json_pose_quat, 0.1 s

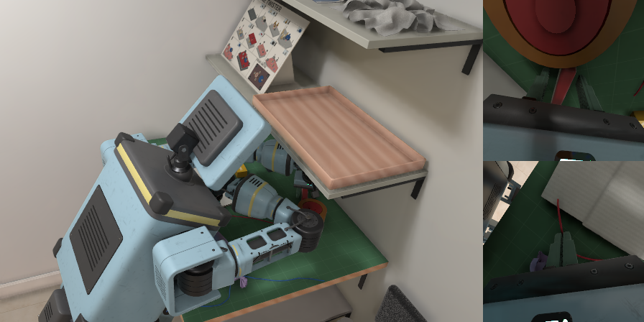R 230 86 870, -30 31 -90, 72 69 0, 2. L 675 25 859, 18 22 -96, -79 62 0, 46. Base. Camera -210 -863 1861, 44 69 -58, 86 -50 7
{"right": {"position": [0.230, 0.086, 0.870], "rotation": [0.203, -0.381, -0.898, -0.087], "gripper": 0.002}, "left": {"position": [0.675, 0.025, 0.859], "rotation": [0.128, -0.434, 0.890, 0.060], "gripper": 0.046}, "base": [0.000, 0.000, 0.000]}

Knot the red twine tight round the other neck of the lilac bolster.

{"right": {"gripper": 0.000}, "left": {"position": [0.675, 0.025, 0.853]}}
